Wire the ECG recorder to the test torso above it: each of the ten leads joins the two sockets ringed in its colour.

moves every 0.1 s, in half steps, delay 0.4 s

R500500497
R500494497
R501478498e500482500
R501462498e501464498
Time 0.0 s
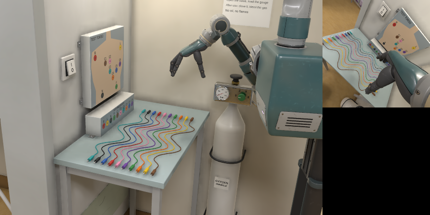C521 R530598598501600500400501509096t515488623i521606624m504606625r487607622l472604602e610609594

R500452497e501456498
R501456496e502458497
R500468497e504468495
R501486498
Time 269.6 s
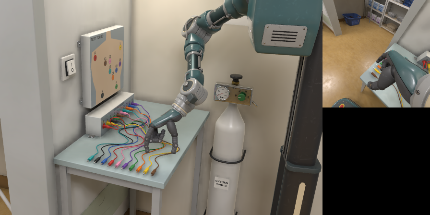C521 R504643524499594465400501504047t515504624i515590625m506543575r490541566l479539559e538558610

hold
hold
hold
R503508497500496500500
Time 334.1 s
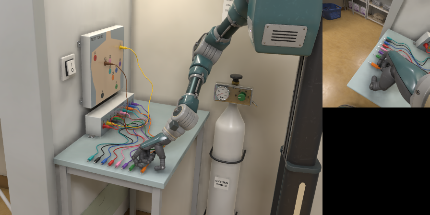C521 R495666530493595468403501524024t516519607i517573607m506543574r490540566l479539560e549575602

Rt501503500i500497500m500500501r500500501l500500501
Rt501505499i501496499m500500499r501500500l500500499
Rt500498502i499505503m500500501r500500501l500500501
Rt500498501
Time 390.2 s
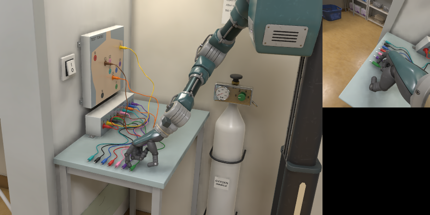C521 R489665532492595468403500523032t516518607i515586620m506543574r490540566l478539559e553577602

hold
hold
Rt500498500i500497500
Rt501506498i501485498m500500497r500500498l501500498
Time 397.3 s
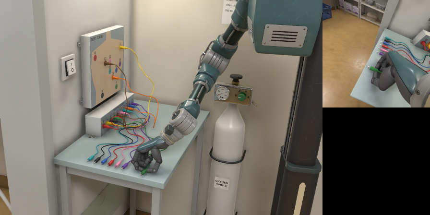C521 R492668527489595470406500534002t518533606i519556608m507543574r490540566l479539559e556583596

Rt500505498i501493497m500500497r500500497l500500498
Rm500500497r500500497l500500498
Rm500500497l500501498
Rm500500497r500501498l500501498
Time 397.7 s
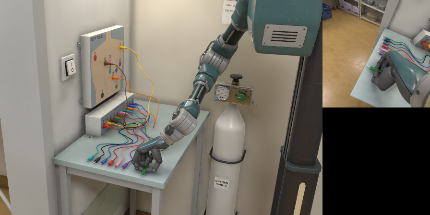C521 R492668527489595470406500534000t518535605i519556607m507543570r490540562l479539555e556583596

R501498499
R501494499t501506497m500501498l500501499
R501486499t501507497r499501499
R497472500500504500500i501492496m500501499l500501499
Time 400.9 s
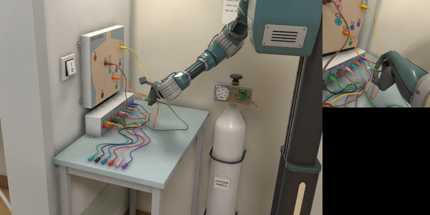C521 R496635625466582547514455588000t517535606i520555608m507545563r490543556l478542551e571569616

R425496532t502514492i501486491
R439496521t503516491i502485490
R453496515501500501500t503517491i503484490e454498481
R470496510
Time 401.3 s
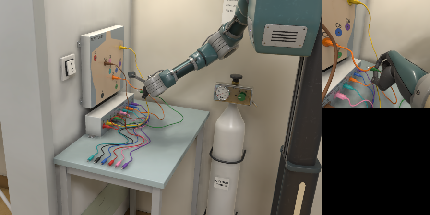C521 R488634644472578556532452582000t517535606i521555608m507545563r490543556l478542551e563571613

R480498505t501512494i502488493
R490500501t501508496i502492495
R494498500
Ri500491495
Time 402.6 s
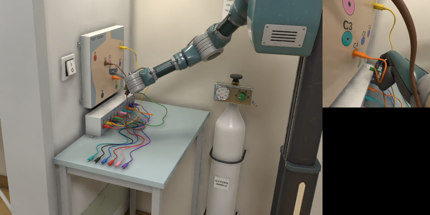C521 R472634651472577557533452581000t517535607i520555609m507545563r490543556l478542551e550571606

R487496504499502493500
R482494507497504491500
R484496507497504491500
R486496506
R490500507500502497500
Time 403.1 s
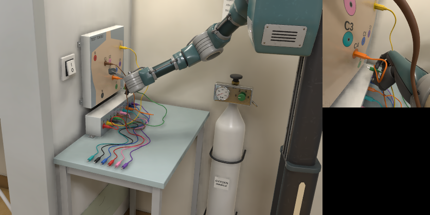C521 R471633651474578557533452581000t517535607i520555609m507545563r490543556l478542551e549571606

R491498506
R493498501
R496498499
R497498497t502510495i501490494
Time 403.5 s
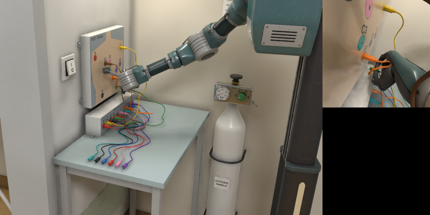C521 R468633653479580556532451581000t517535607i520555609m507545563r490543556l478542551e544571604

R499496496500500500500t502512494i501489493
R499494496t502513493i500487492
R497496497t502515492i500486491
R497498500t503516491i503485490
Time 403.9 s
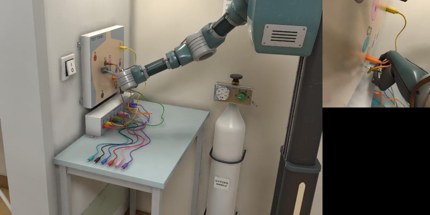C521 R466633654479580556533451581000t517535607i520555609m507545563r490543556l478542551e542571602

R497498503t503517490i504484489
R496498504
R494498503
hold
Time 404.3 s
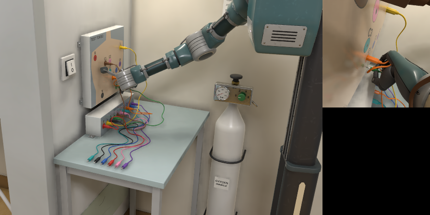C521 R466633653479580556532451581000t517535607i519555609m507545563r490543556l478542551e542571602

hold
hold
hold
hold
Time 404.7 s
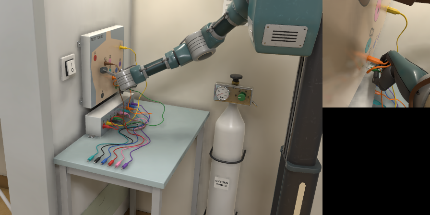C521 R465633654479580556532451581000t516535607i519555609m507545563r490543556l478542551e541571602

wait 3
R496498496501500504500
R494498494503498509500t505524484i505478482m500500501l500500501
R493496493504498510500t506528479i507474477
R492494491504498510500
R489494491504498510500t506528479l501500500
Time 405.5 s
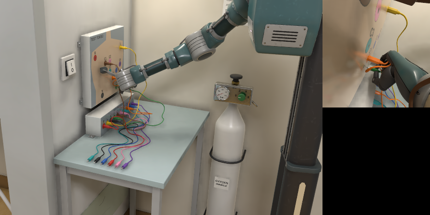C521 R465633654479580556532451581000t516535607i519555609m507545563r490543556l478542551e541571602

R486494491504496510500t507528479m500500499
R482494493
R483496494t507528478i507472476
R479494496
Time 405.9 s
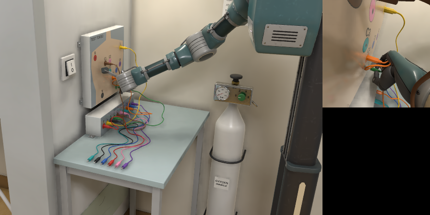C521 R465633653474577558534451580000t515536606i519555609m507545563r490543556l478542551e542571602

R476496498
R473496498
R473496498
R473498501
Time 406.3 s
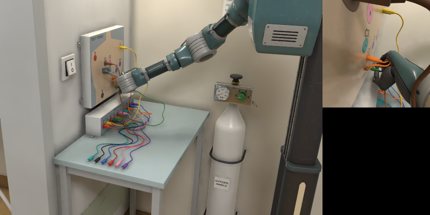C521 R464633653470575559535451580000t515537606i518556609m507545563r490543556l478542551e542572601

R475498500
hold
hold
hold
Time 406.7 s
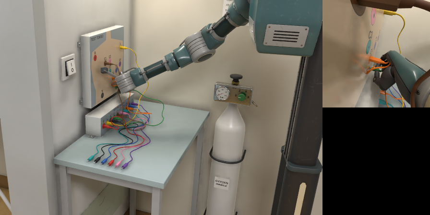C521 R462633653470575559535451580000t514537606i518557609m507545562r490543556l478542551e539572599

R492498497
R504498496501500499500t508526480i507472476
R507498496t507520488i505478483m500500503r500499502l500499501
Rt505506496i502494493m500499506r500499503l500499503
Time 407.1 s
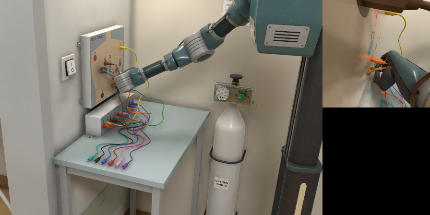C521 R461633653470575559536451580000t513538605i518557609m507545562r490543556l478542551e538571598

Rt503494500i499506498m499501508r500498508l501497506
Rt503492501i499508499m499500506r500498507l501498507
Rt502491502i499508500m500500506
Rt500495501m500499504r500500502l500500502
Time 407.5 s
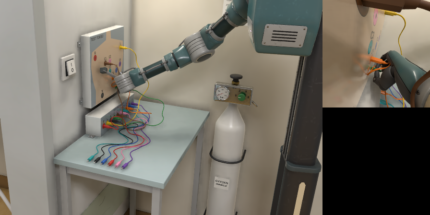C521 R462633653470575559535451580000t514537606i518557609m507545563r490543556l478541551e540572600

Rt500499500i500501500m500500502r500500502
Ri500499500m500500501
R509496494t500502499i500498499
R516492490t500505498i500496498m500500498r500500498l500501498
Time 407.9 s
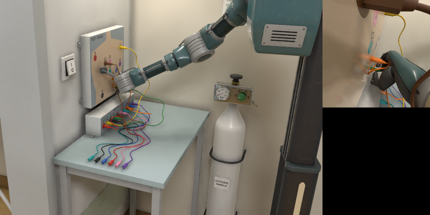C521 R462632653470575559535451580009t518530607i518564608m506544572r490540564l479539559e540572600

R527488485t500507498i501495498m500500497r500500497l501500497e524496521
R536486479t500499501i500501501m500500501r500500501l500500501e531494526
R544490476499500499500m500500502r500500502l500500502
R550496474499498499500l500500502
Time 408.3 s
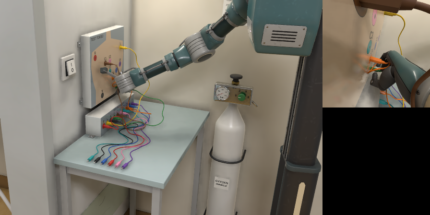C521 R462632653470575559535451580010t518529606i518565607m506544574r490540566l479539559e541572600

R564500465499494499500
R578500454499490499500
R587498437497486497500
R584496423496480496500e568484535
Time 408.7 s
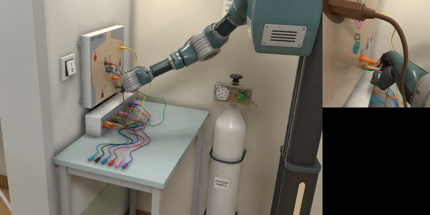C521 R469630649470575559535451580007t518531606i518564607m506544574r490540566l478539559e548571606

R573496409494474494500e556480532
R559494403493470493500
R541494399493466490500
R525492400493462490500
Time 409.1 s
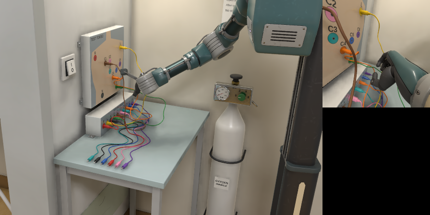C521 R483630640468576556529451583009t518530607i518565608m506544574r490540566l479539559e562571612

R510492401492460491500
R501492404493462493500e501494504
R495494404494462491500e494498500
R491496405493462490500e493500499
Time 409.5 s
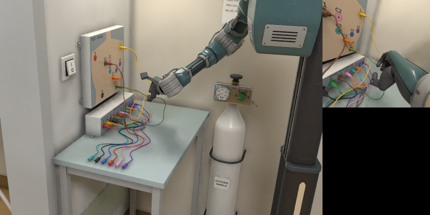C521 R495629621461580545508454589009t518530607i518565608m506544574r490540566l479539559e572567617

R488498408492462491500e492502497
R484498409492462491500t499497500i499502500e489502497
R478498412492460491500t499492500i499508500e484504496
R474500413492460491500t498487502i498513500e480504494
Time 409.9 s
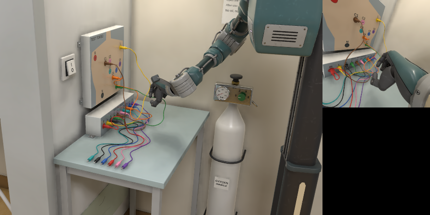C521 R495629600457585530481459589010t518530607i518565608m506544574r490540566l479539559e573567618

R468502419493462493500t497484508i498516508e475502494
R461504420493462493500t498485513i499517516
R454506427492460491500t500488514i500509514
R447508434493460490500i500505507
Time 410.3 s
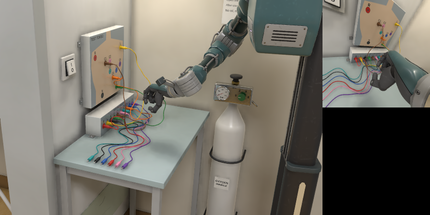C521 R492629581457590512454467582014t517526607i517568608m506544574r490540566l479539559e570568616

R437508444492462491500
R427512451492462491500t500499501
R414516461492462491500e441484491
R404520468494462491500e431480487
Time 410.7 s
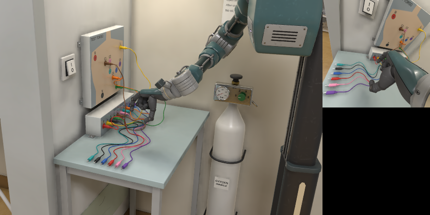C521 R484631565462592496431475568044t515507620i515589623m506544574r490540566l479539559e564569614

R394526478494464491500e425482478
R393530485493470493500e424484468
R402532492494476494500
R417532498497482497500
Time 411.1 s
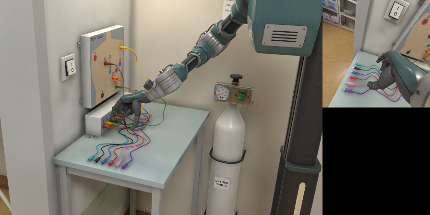C521 R469634554472594482414484548048t515504624i515590625m506544574r490540566l479539559e554568612

R441534502499490499500
R460532502499494499500
R479524501
R492518500
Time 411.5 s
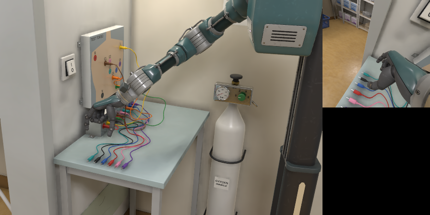C521 R448640550483594472405491529048t515504624i515590625m506544574r490540566l479539559e538565605

R499512499
hold
hold
hold
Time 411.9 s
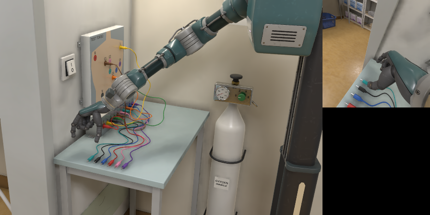C521 R438646551486594470403492523048t515504624i515590625m506544574r490540566l479539559e531565599

R504506499
R504516499
R503526500501500501500
R501530499
R503534500
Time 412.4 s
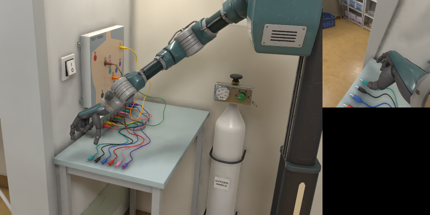C521 R438648551485594470403492523048t515504624i515590625m506544574r490540566l479539559e531566597

R503536500
R501530501
R501522499
R501514499
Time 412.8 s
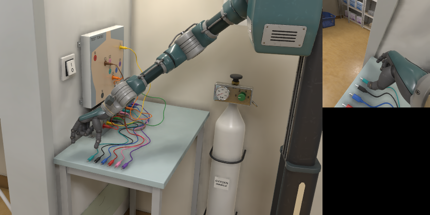C521 R438653551485594471403492523048t515504624i515590625m506544574r490540566l479539559e531569595

R501508499
hold
hold
Rt500501498i500497496
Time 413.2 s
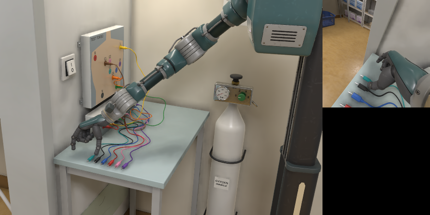C521 R438659551485594470403492523048t515504624i515590625m506544574r490540566l479539559e532572591

Rt500505498i500496500
R501500499t501514500i501487500m500500498r500500498l500500499
Rt500501497i500500498m500499500r500499500l501500500
Rt500505501i500495499m500500499r500500499
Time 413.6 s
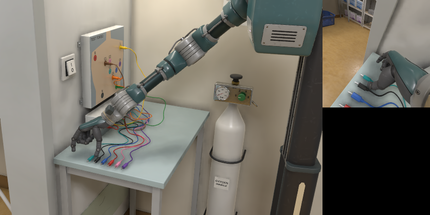C521 R438660552485594471403492523048t515504624i515590624m506544574r490540566l479539559e532572590

Rt500513500i501488498m500500497r500500497l500501498
R501500496t501519497i502481495m500500497l500500497
R501504496t503528491i503475490m500500497r500500497l501500497
R500508494t503526490i503478490m500500497r500500497l501501498
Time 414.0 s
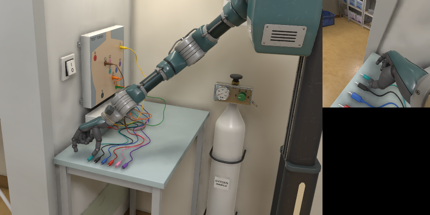C521 R438661552485594471403492523036t516511622i515582622m506543574r490540566l479539559e532572590

R500512494499500499500t503520490i503485490m500500497r500500497l501501498
R500512494499500496500t498486499i499507497m500500502r500501504l500500503
R500512494499500496500t499495492i500504495m500500506r499501504l500500503
R500512494500500494500t499502493i500497498l500500503
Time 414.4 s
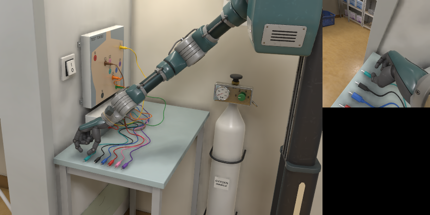C521 R438661551485594471403492523000t517536617i518558615m506544570r490540562l479539556e531573589

R501512496500500494500t500502494i500499499m500500502r500500502l500500502
R501508496500500494500m500500501
R501504496499500493500t500492499i499508499l500499501
R503502497t500487500i498513500e476480496
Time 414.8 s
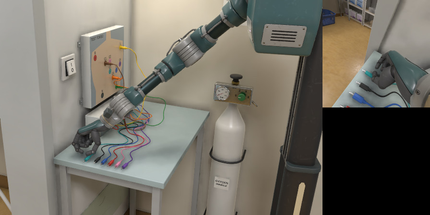C521 R438664551487594470403494523000t517535612i519557609m506543571r490541564l479540558e530573587

R501502499500500497500t499483500i498515500e483486497
Rt499483501e492496497
R503500497t499486500
Rt500499501i500496500
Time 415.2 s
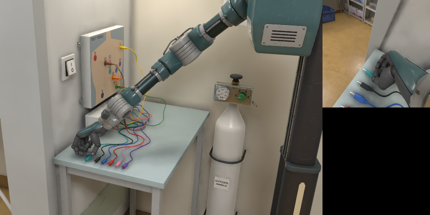C521 R437666550492595469403499523001t517535606i518559608m506543574r490541566l479539560e526571585

R504498499500500500500t500504500
Rt500505500
Rt500504500
Rt500505500
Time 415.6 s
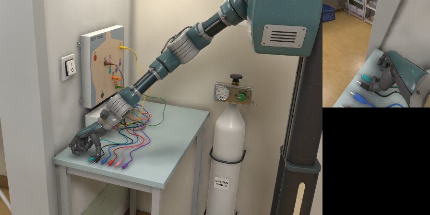C521 R437666550492595469403500523026t517516607i517572608m506543574r490541566l479539560e524569585

Rt501504500
Rt500500499i500499499
Rt501503499i501495498m500500498r500500498l500500498
Rt500507498i501492497m500500497r500500497l501500497
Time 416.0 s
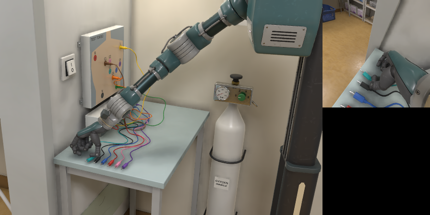C521 R438666550492595469403500523018t516523607i517567608m506543574r490541566l479539560e524569585

Rt501507498i502491497m500500497
Rt500499501i499505502m500500502r500500502l500500502
Rm500500502r500500502l500500502
Rm500500502r500500502
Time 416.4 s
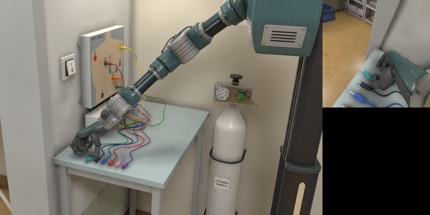C521 R438666550492595469403500523012t517526606i518564607m506543573r490541565l479539559e524569585

Rm500500501
hold
hold
hold
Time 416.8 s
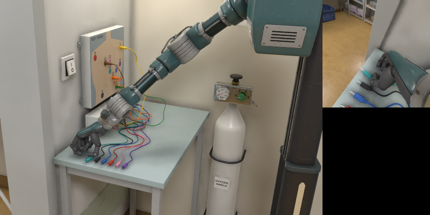C521 R438666550492595469403500523012t517528606i517566608m506543573r490540565l479539559e524569585

hold
R501492499
R503486497
R504482496500508500500
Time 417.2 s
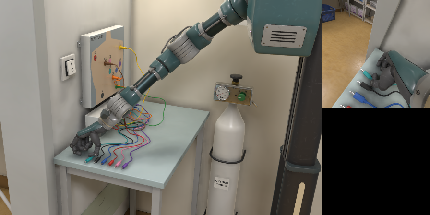C521 R438666550492595469403500523013t517527606i517567608m506543574r490540566l479539559e524569585

R509482492500518500500i500499500
R511484489500530500500
R511486489500536500500
R510488490500540500500
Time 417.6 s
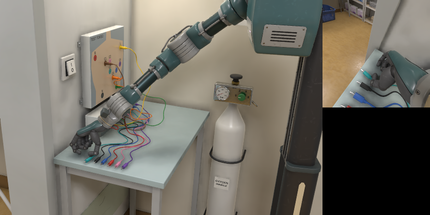C521 R438664550492595469403500524013t517527607i517567608m506543574r490540566l479539559e525569586

R509492489500540500500
R509496489500540500500e506520472
R510498487500540500500e502516467
R509498489501540501500e499516465
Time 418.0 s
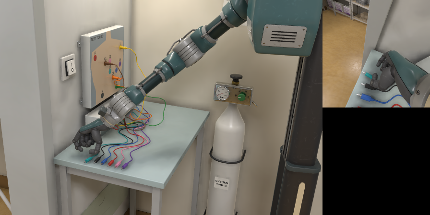C521 R439661549486595471410500544013t517527607i517567608m506543574r490540566l479539559e530573587

R510500487501540501500
R509500489500540500500
R509502489500540500500
R507504490500540500500
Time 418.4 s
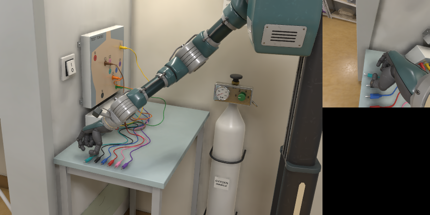C521 R441661547478595476426500568013t517527607i517567608m506543574r490540566l479539559e532577582

R507508490500538500500
R506512492500532500500
R504516493503524500500
R503518497503514500500
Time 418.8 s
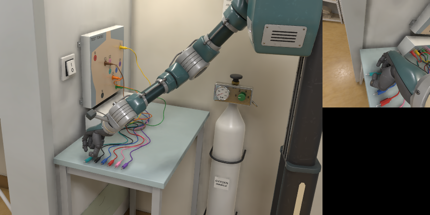C521 R442661545471594484449499586013t517527607i517567608m506543574r490540566l479539559e532581574

R501514499500506500500
R500508500
R501504496
hold
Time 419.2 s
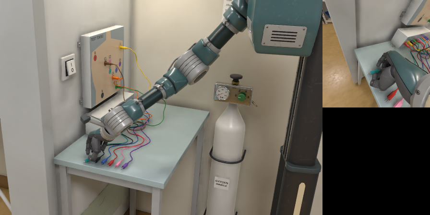C521 R443664544469594491468499595013t517527607i517567608m506543574r490540566l479539559e530582564

R501500499
hold
hold
hold
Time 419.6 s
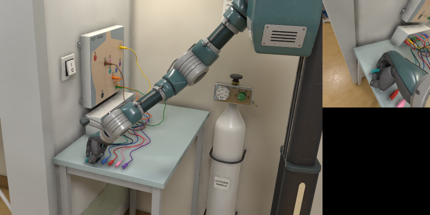C521 R443666544468594491469499595013t517527607i517567608m506543574r490540566l479539559e530582561

hold
R503500497
R503502497
R503506497
R501506499
R501506499
R501506499
R501498499
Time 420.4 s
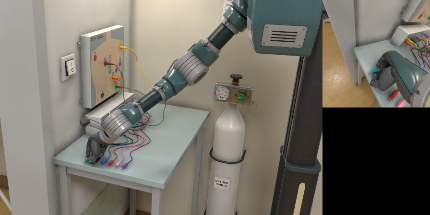C521 R443666544468594491469499595013t517527607i517567608m506543574r490540566l479539559e530582560

Ri500501500
hold
hold
hold
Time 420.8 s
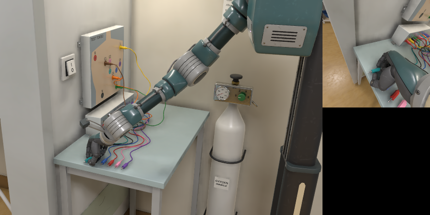C521 R443668544468594491469499595013t517527606i517566608m506543574r490540566l479539559e529582559

hold
Rt500502500i500498500
Rt500505500i500495500
hold
Ri500495500
Ri501495500
